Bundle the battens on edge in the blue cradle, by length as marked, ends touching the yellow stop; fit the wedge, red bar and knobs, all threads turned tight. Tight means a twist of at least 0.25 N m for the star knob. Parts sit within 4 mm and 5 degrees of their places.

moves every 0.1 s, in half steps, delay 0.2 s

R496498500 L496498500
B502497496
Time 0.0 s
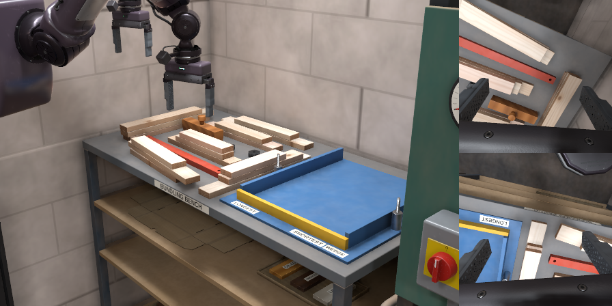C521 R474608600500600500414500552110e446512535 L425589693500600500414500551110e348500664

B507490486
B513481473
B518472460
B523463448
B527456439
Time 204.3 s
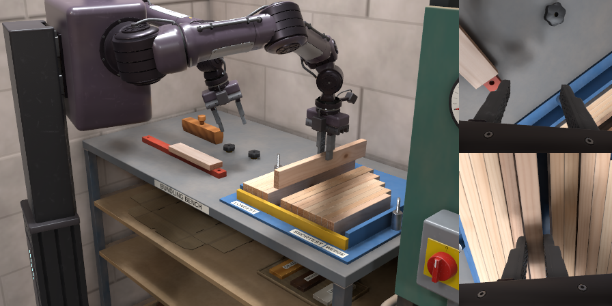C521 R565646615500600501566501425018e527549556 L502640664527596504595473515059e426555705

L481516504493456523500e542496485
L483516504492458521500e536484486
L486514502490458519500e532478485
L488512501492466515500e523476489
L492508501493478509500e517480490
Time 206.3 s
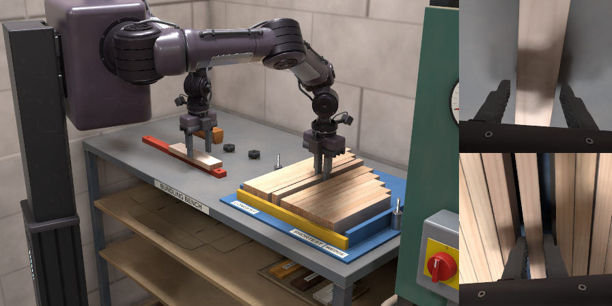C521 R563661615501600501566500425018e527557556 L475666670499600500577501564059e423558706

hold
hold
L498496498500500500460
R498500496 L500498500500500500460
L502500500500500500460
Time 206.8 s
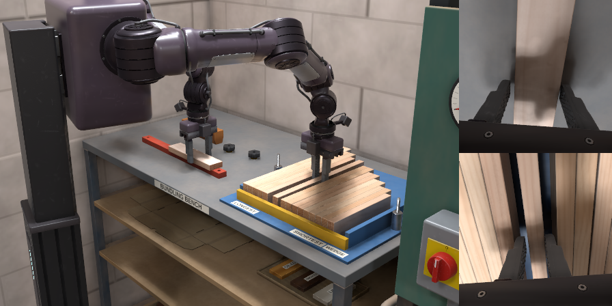C521 R561662613501600500566500425022e528557555 L475668670500600500577500564059e424559705

hold
L498498498500500500460
L498498496500500500490
R498496498 L498496496500500500490
R500490498 L498478498500500500490
R502482498 L498452498
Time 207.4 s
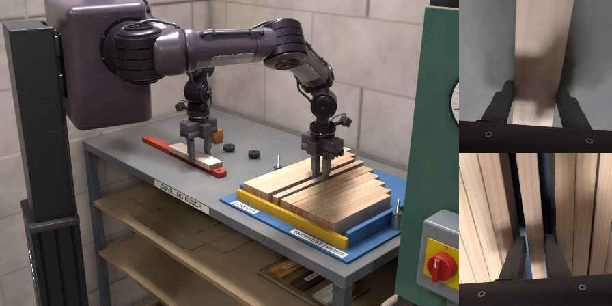C521 R561662613500600500566500425022e528557555 L475668670500600500577500564049e424559705

R500474498 L498426498
R498468498500500500521 L500408498502502498500
R498460498 L509410493505512494500
R498452500502500500500 L521424488507526491500e502466496
R491448505506500503500 L534452486510536487500e517474494
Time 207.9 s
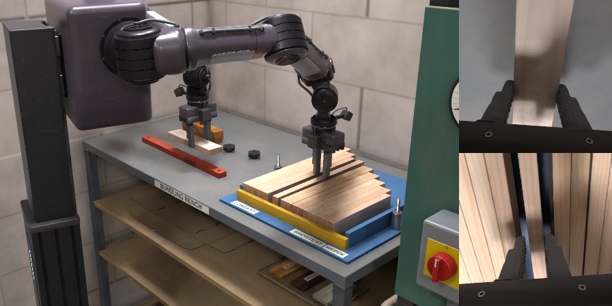C521 R562656614500600500566500425022e528553554 L476651670502600501578498562049e418552706

R483450512507500507500 L540480482510542483500e517490496
R471456523513500511500 L540492480508544479500e506500499
R462462532516500516500 L538492480509544477500e500504500
R458470538518500516500 L538492480507542477500e494502501
R455474541520500516500 L539490478503544476500
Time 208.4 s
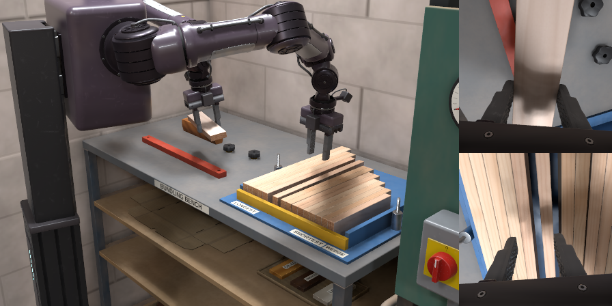C521 R557643618494599508566510425043e529547549 L486642666519598506594481529049e419548706

R455476539522500519500 L541490476501544476500
R455478539522500519500 L541490476501544476500
R455478539520500518500 L539490476498544478500
R455476539520500518500 L539488474494544477500
R455476539522500519500 L537490474493544477500
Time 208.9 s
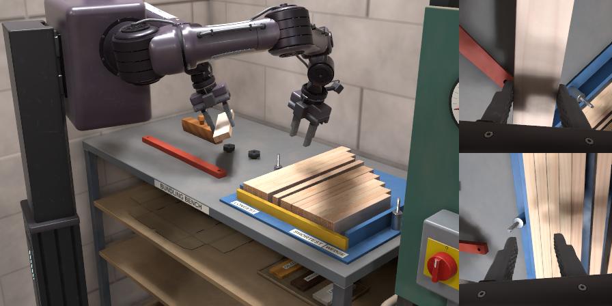C521 R545636630477594527562535430043e530550544 L497640661540591495591459488049e413551707

R455474539522500519500 L535490474493544477500
R457474540520500518500 L535488472490544479500
R457476540520500518500 L535488472488544481500e514500500
R458480536520500516500 L531490473488542483500
R460486534519500514500 L527490475488538485500
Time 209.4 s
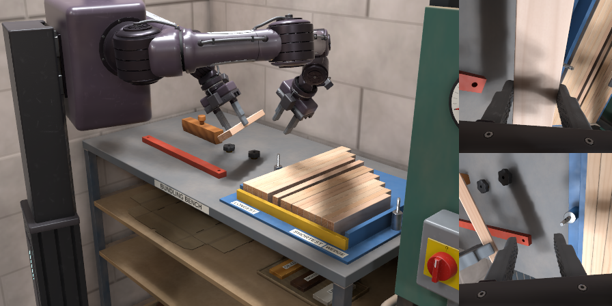C521 R533629642462581544553558439043e531556542 L508637654551580468568440458049e411554707

R466498530513500510500 L521492478489530487500
R471510527507500507500 L514492485493520491500
R475516521 L505494491496510496500
R482518516
R487516509
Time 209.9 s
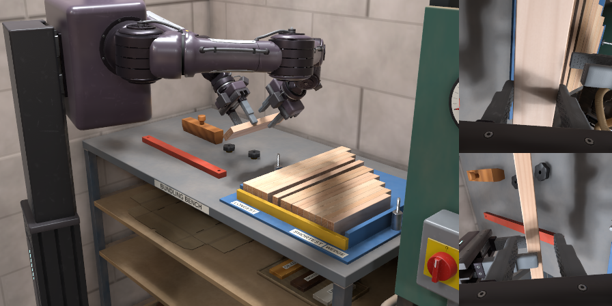C521 R524629651453571553547570446043e530563543 L515636649547570447547429447049e415555707

R489510505
R494504501
hold
hold
hold
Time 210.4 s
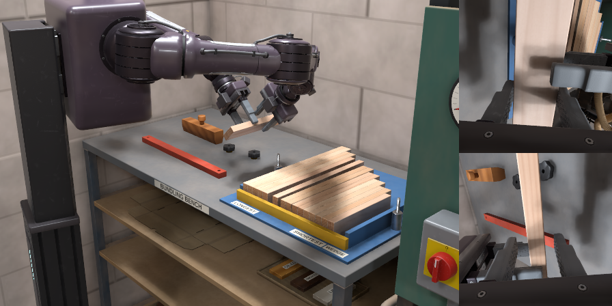C521 R522632654453571553547570446043e530564545 L515636649547570447546429447049e415555707

hold
hold
R500500496 L498498498
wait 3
R498498496502500500460
R498498496502500500460
R498498496500500500460
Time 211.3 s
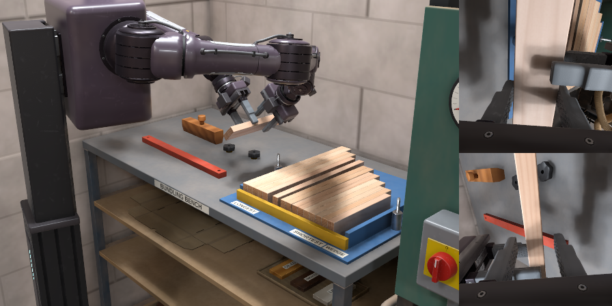C521 R522633654453571553547571447043e530565545 L515636649547570447546429447049e415555707

hold
R498498498500500500461
hold
hold
hold
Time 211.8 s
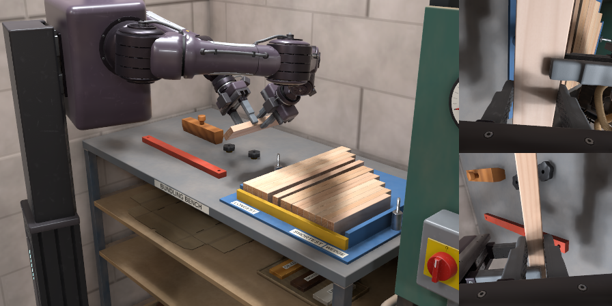C521 R522633654453571553547571447018e530565545 L515636649547570447547429447049e415555707

L498498496500500500523
hold
L498498498
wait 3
L494492503
L485480512
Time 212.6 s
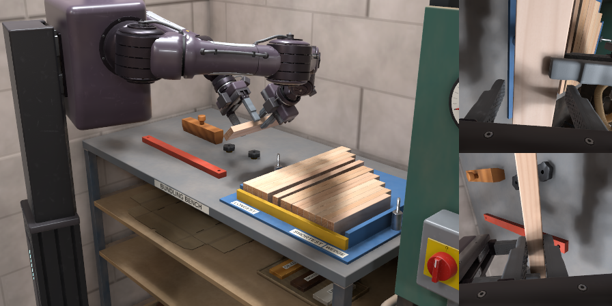C521 R522633654453571553547571447018e530565545 L515636649547570447547429447072e415555707

R504498486498500498500 L475470527504502502500
R515500470494500495500 L467466545511506509500
R530502447491500491500 L468480553518508516500
R544506426487500489500 L476508552528512521500
R556506414485500486500 L482528550533514526487e559464491
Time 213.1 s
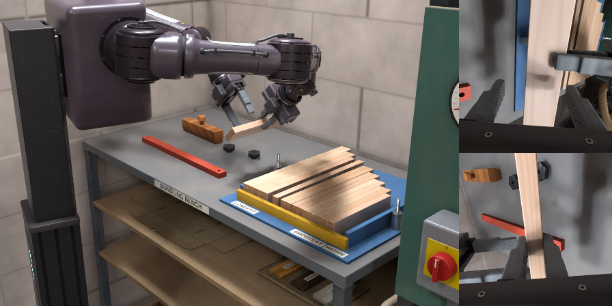C521 R524633650455574551548568445018e530562542 L509629658543575450548434442072e408551707

R559506408483500486500e504462468 L484534553537514526500
R559502406481500486500 L484530555538514524500
R557500408482500484500 L482528556538514524500
R557500408482500484500 L482526554538514522500e565488481
R557500408481500486500 L484524551536514520500e561498481
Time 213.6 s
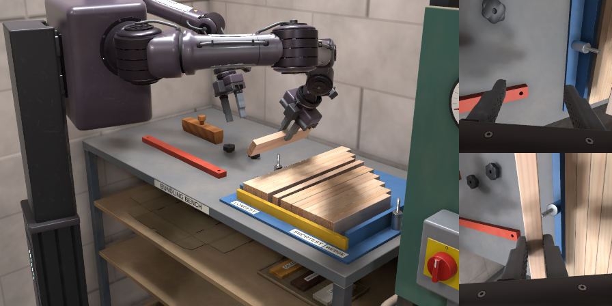C521 R541635626467586539556551435018e531553531 L504637673517595473551468420059e424542704

R557498408481500486500 L487520541530512515500
R559496408482500484500 L491514529521508510500
R559494408482500484500 L492508517513504506500
R557494408481500486500
R557494408482500484500
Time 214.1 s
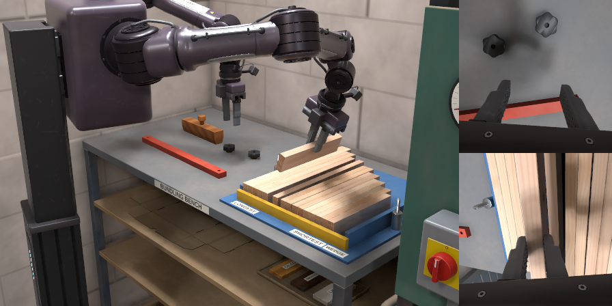C521 R558635601480595523563531428018e530546523 L501643684501600498545498411059e434541700

R556496410484500484500
R556496412483500486500e496482498
R554494415483500486500
R544494428485500486500
R530496447489500491500 L498498500
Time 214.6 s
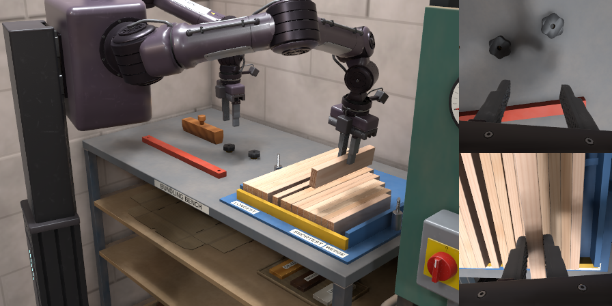C521 R575634576494600507566510425018e528541519 L500643685500600500544500410059e434541700

R517496470492500495500
R505496489
hold
hold
hold
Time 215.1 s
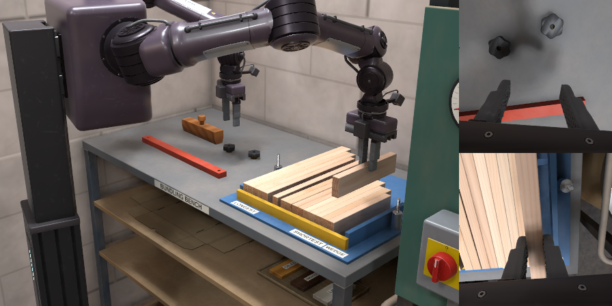C521 R581633566500600500566500425018e528540518 L500643685500600500544500410059e434541700

hold
R496498502
L496500502
R496498502
hold
hold
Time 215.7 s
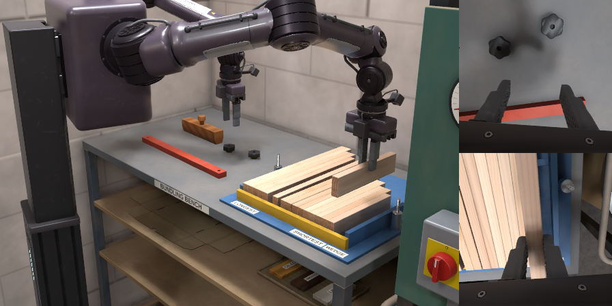C521 R581633566500600500566500425018e528540518 L500643685500600500544500410059e434541700

hold
R506518499
R518540498
R528564497500500498500
R532578498e514560540
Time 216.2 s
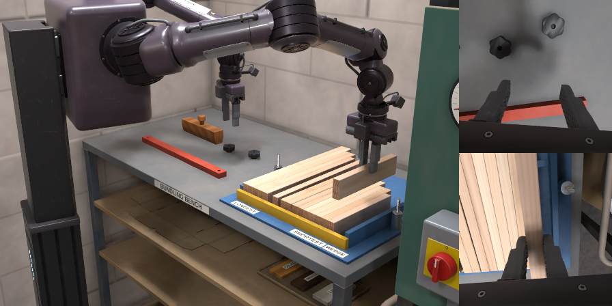C521 R583638566500600500566500425018e529543521 L500643685500600500544500410059e434541700

R520580498
R504570498
R490542503
R481516508
R477504511
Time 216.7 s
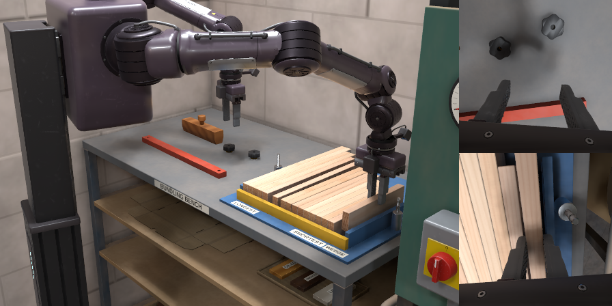C521 R588657567500600500566500425018e531555526 L500643685500600500544500410059e434541700

R474500513
R472498517
R470496517
R470496517 L496498500
R472496515502498502500
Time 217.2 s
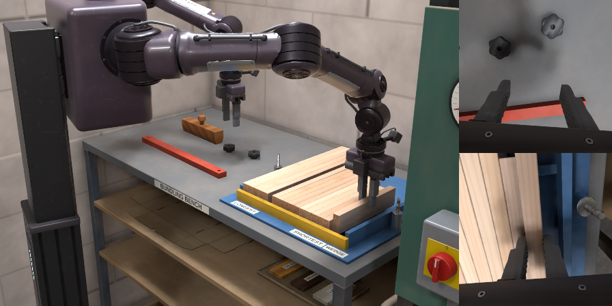C521 R582658570501600500566499425018e531555524 L500643685500600500544500410059e434541700

R485496504505498507500
R496496496509500509500
R501496492513500511500
R505496491513500511500
R505498491511500509500
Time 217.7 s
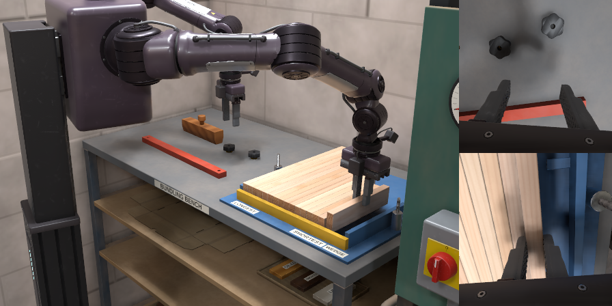C521 R580658570496600506566507425018e531555523 L500643685500600500544500410059e434541700

R503502492509500507500
R503506492509500507500
R501508494509500507500
R498508496509500507500
R498508498507500507500
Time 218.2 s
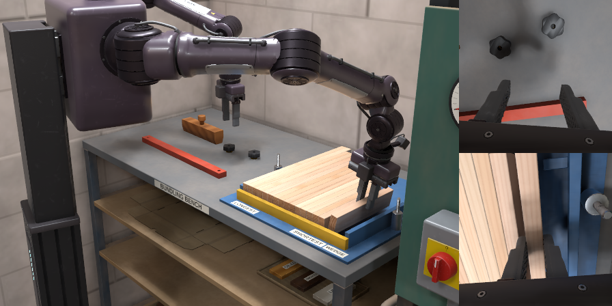C521 R582659569487598516565520427018e531558523 L500643685500600500544500410059e434541700

R492506495504500504500
R485502492 L496498504500500500486
R481500490 L488498517500498500500
R483500492500500500510 L480498536500496500500
R485504490500500502504 L471498559500494500500
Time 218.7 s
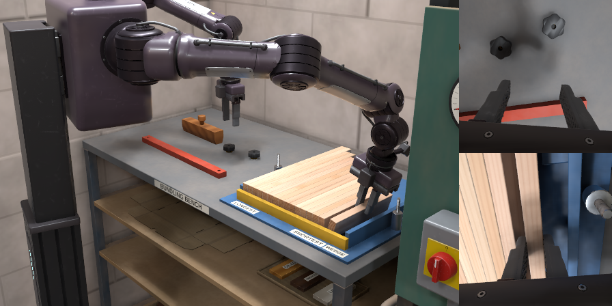C521 R581661568485597519564525428018e531560521 L499643687500600500545500411059e433541701

R487502490 L462496574500492500500e460518518
R489484491 L456496584500490500500
R493462491 L454498587500490500500
R494436499498500500500 L456496588502490500500
R485424504496500498500 L458496590502490500500
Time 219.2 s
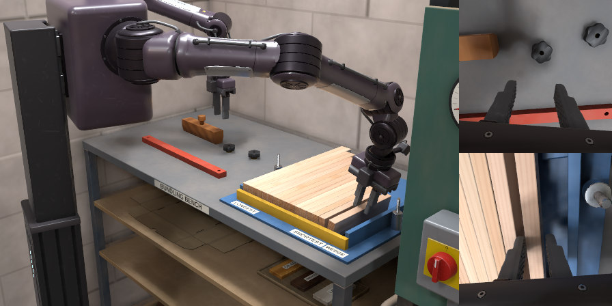C521 R580657566484597520564525427022e530557518 L490643707500600499552499414045e420545705

R456438513489500493500 L460498590500490500500
R426460518483500486500 L458498588500490500500
R411478520482500484500 L458498584500490500500
R415488521482500484500 L462496574502492500500
R434496517485500488500 L471498557502494500500
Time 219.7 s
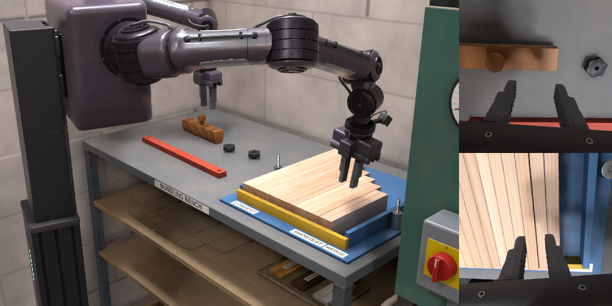C521 R566644570494599509566511425022e527548509 L478642732500600499560499420045e413547706

R457498509491500493500 L482498538500496500500
R479500504494500497500 L492498517
R492500499
hold
hold
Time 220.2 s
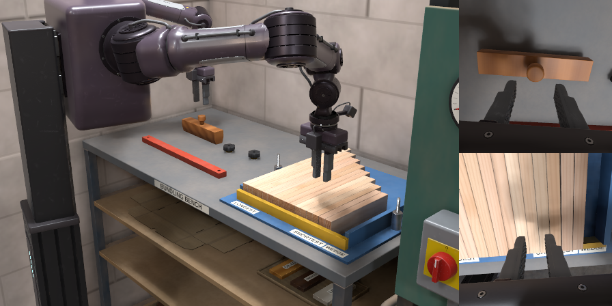C521 R556643573501600500566499425022e527547510 L473642742500600499562499422045e413547707

hold
hold
R500500498
R500500496 L498498496
hold
hold
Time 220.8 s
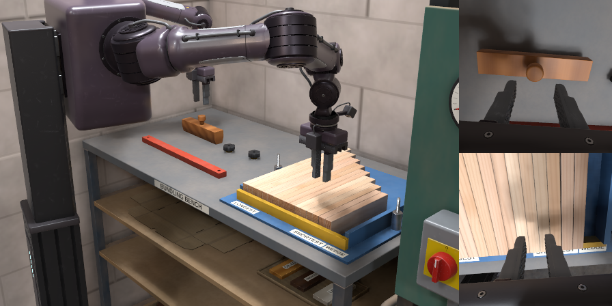C521 R556643573500600500566500425022e527547509 L473642742500600499562500422045e412547707

hold
L498512498
L498530500
L498546500502498500500e514528502
L498556500e516538502
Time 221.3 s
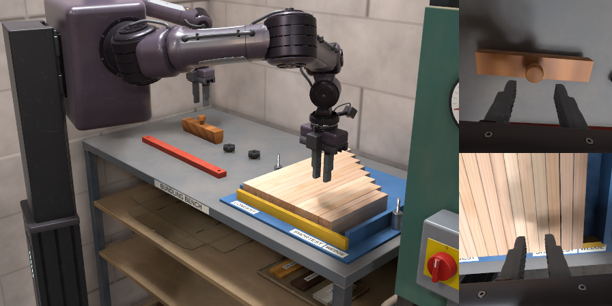C521 R556643573500600500566500425022e527547509 L473646741500600499562500422045e413549707

L498556500
L498546498
L498534496500500498500
L498522496e508522499
L498510498
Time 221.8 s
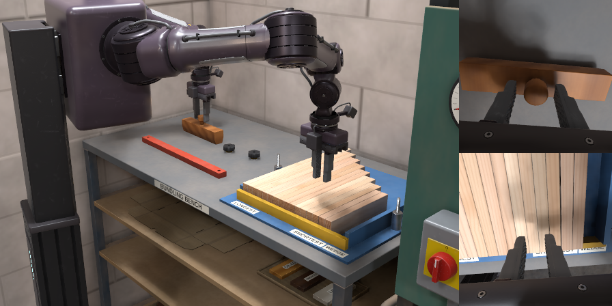C521 R556643573500600500566500425022e527547509 L473660742500600500563500422045e416556707

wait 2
L498496496500500500460
L498496496500500500460
L498498498500500500460
L498498498
hold
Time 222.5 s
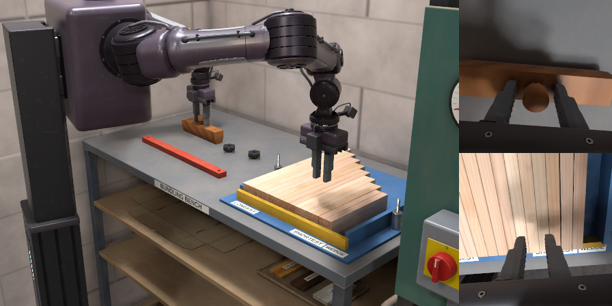C521 R556643573500600500566500425022e527548509 L473661742500600500563500422045e416558707

L498498498500500500466
hold
hold
L498494498
L498474498
L500448496
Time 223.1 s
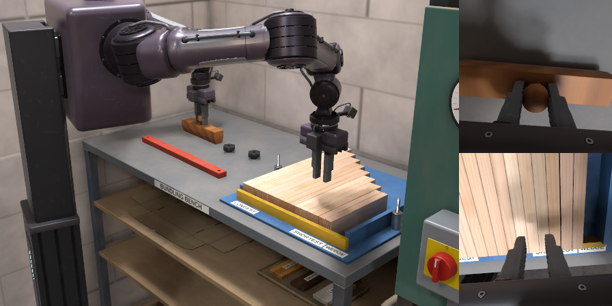C521 R556643573500600500566500425022e527548509 L473661742500600500563500422027e416558707

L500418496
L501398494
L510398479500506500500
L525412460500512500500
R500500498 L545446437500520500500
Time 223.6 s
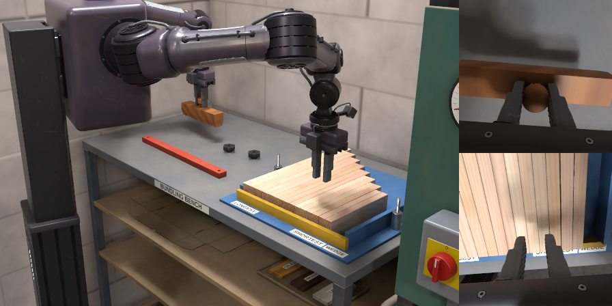C521 R556643573500600500566500425022e527548509 L474640740500600500562500421027e411551707

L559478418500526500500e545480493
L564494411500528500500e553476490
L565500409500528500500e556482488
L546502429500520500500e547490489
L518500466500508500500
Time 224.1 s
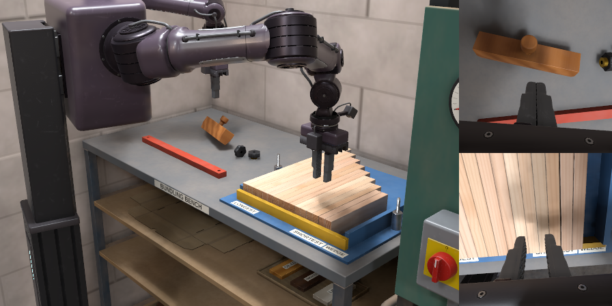C521 R556643573500600500566500425022e527547510 L491633720500600500541500409000e420545705

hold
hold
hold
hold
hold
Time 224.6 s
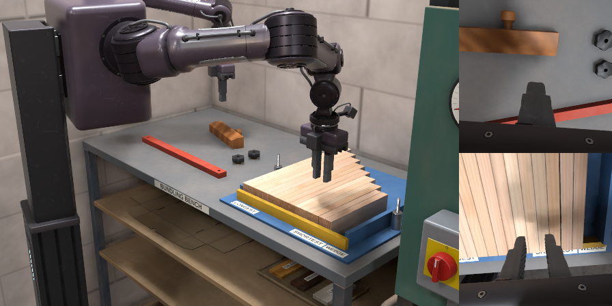C521 R556643573500600500566500425022e527547509 L493633716500600500538500408000e422544705

L509510511500500500540
L519524528500498500540
L529540548500498500540
L538552561500498500540
L539556565502498498538
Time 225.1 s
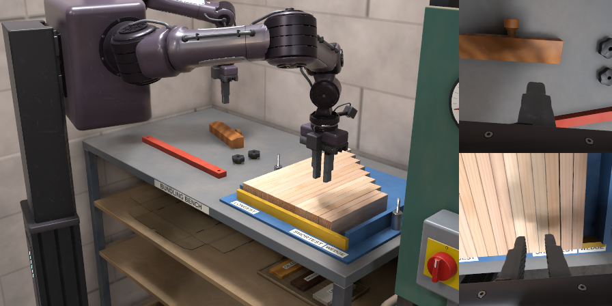C521 R556643573500600500566500425022e527547509 L497639722500600500539500408012e429547703

L538550561502496498500
L527538545
L519524528
L506510515
L500500502
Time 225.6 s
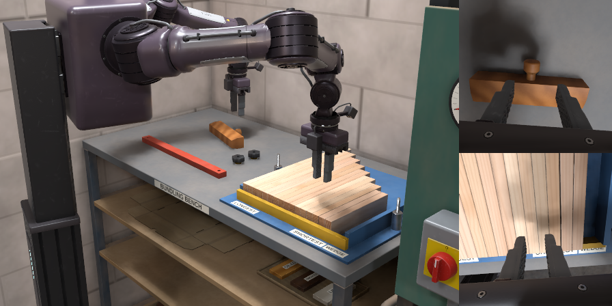C521 R556643573500600500566500425022e527547509 L506651737500600500541500409050e448557695

hold
hold
hold
hold
L494498495
L492498495
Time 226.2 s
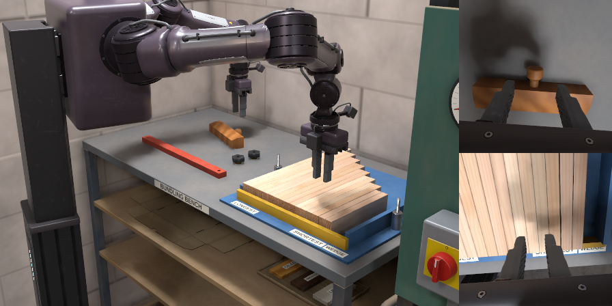C521 R556643573500600500566500425022e527547509 L507652737500600500541500409050e448558695

hold
hold
hold
L496518496
L494538495
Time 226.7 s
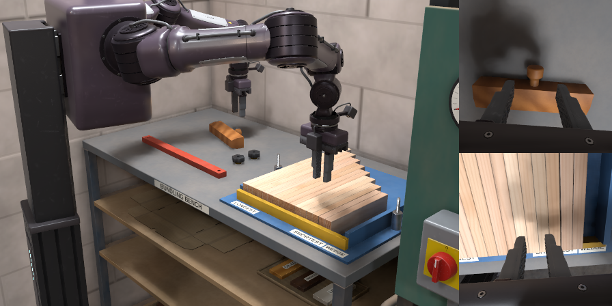C521 R556643573500600500566500425022e527547509 L506652737500600500541500409050e448558695

L492552495
L494558495
L494550497
L494538497
L494528495
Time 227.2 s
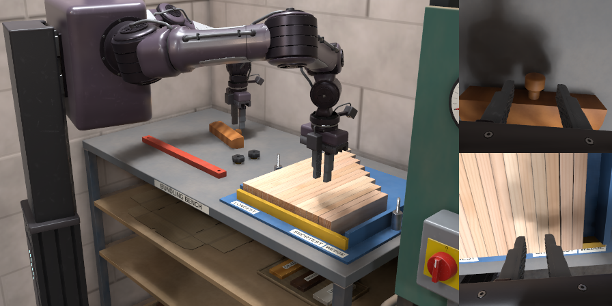C521 R556643573500600500566500425022e527547509 L506666737500600500541500409050e451567692

L496522496
L496512496
hold
hold
L494496495500500500476
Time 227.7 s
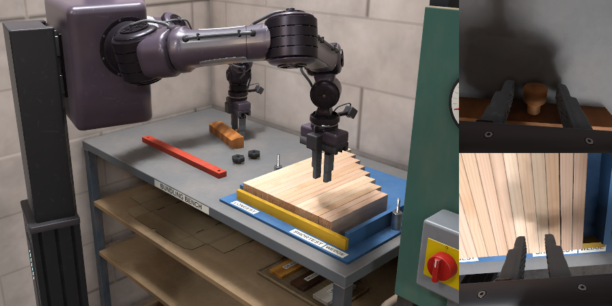C521 R556643573500600500566500425022e527547509 L506671737500600500541500409050e453571690

hold
L494498495
hold
hold
hold
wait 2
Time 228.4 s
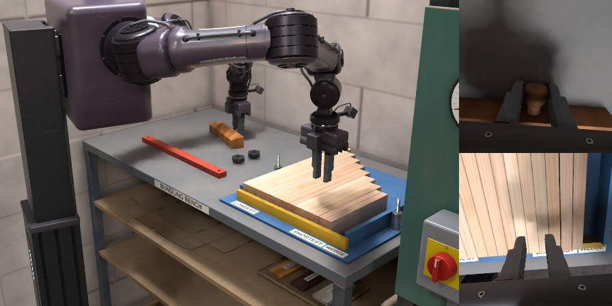C521 R556643573500600500566500425022e527547509 L506671737500600500541500409028e453571689

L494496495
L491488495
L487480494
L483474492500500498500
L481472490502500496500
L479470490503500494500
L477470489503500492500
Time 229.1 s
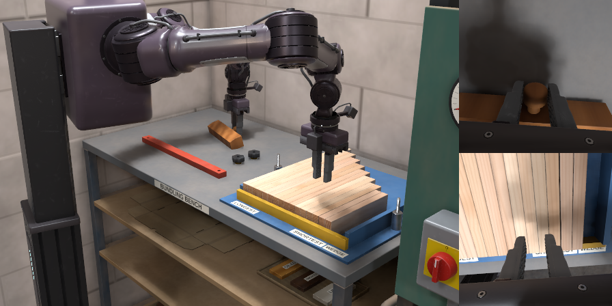C521 R556643573500600500566500425022e527547509 L504667736501600501541500409028e446565696

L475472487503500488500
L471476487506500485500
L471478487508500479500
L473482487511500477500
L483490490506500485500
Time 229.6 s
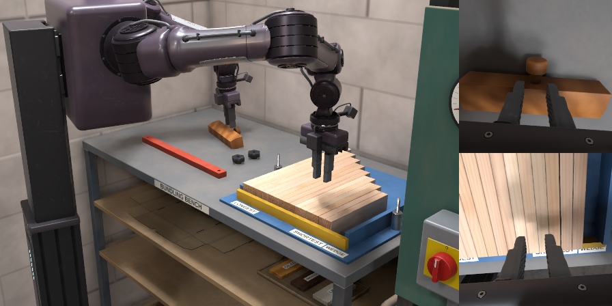C521 R556643573500600500566500425022e527547509 L498660734512599506541500409026e423558706

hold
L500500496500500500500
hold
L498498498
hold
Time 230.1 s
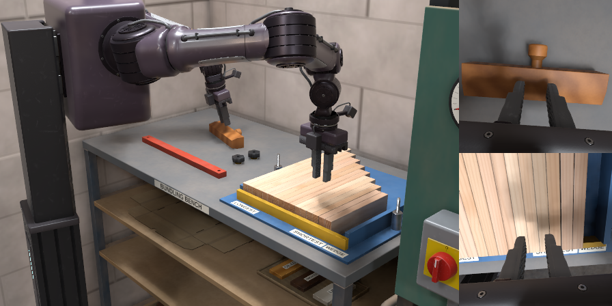C521 R556643573500600500566500425022e527547510 L495659732521597510541500409026e415558707

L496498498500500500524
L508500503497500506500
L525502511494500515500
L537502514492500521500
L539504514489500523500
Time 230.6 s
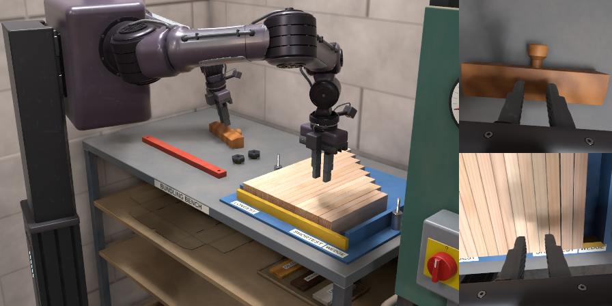C521 R555643573501600500566500425022e527547510 L496659733518598508541500409026e423558706

L533508512492500519500
L523514507494500513500
L512520503
L502522500
L494526499
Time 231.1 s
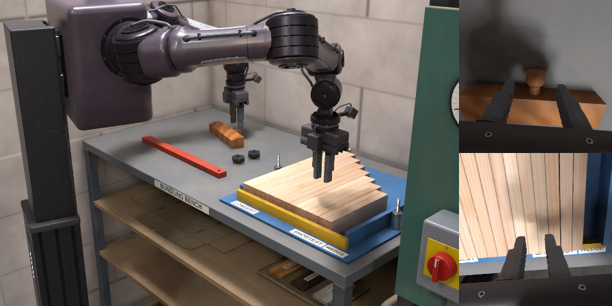C521 R556643573500600500566500425022e527547509 L506663737501600500541499409050e450566693

L494528497
L496528498
L496526498
L494516497
L494504495
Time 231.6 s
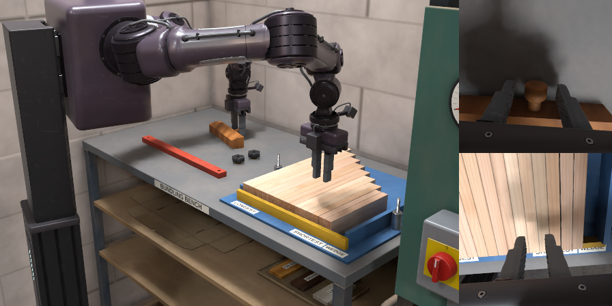C521 R556643573500600500566500425022e527547509 L506671738501600500541500409050e454573689

hold
L494496495500500502460
L494496495500500502460
L497496494500500500460
hold
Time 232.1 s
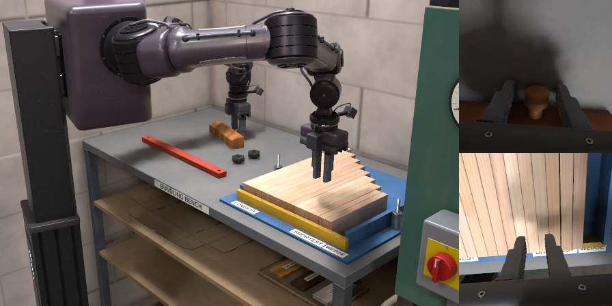C521 R556643573500600500566500425022e527547509 L506672738500600500541500409050e456575686

L492496495500500498460
L492496495500500498470
L492498495500498500500
L489498493500498498500
L489492493503500494500
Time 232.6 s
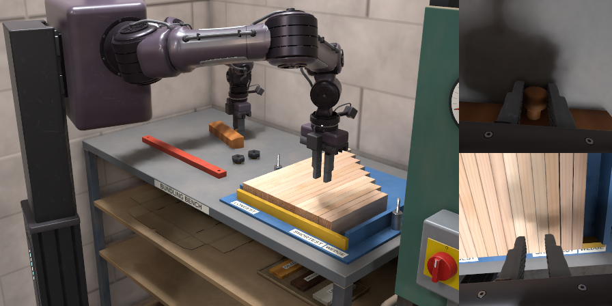C521 R556643573500600500566500425022e527547509 L506672738500600500541500409027e455574687

L489484493505500489500
R496498500 L489476495508500481500e409480560
L489470495511500473500
L489470493513500469500
L489472489514502467500
